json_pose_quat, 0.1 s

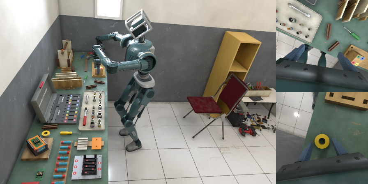R 210 -705 37, -10 33 -94, 96 27 0, 64. L 414 -42 214, 0 0 -100, 0 -100 0, 110. Base. Camera 784 1627 1143, -37 -75 -56, -92 37 11
{"right": {"position": [0.210, -0.705, 0.037], "rotation": [0.141, -0.595, -0.785, -0.104], "gripper": 0.064}, "left": {"position": [0.414, -0.042, 0.214], "rotation": [0.000, 1.000, 0.000, 0.000], "gripper": 0.110}, "base": [0.000, 0.000, 0.000]}

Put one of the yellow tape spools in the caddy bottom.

{"right": {"position": [0.210, -0.702, 0.022]}}
